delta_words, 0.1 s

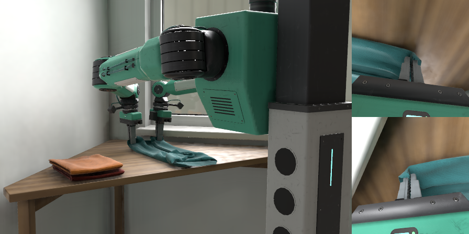R -71 308 1840, -5 100 -4, 55 0 -84, 4. L -179 309 1768, 6 100 3, -56 1 83, 4. Base. Camera 347, 0 12 99, 100 -1 0

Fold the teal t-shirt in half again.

R right 1 up 12 near 1 tipaway 0 close 4 L up 12 tipaway 0 close 2 B500500500
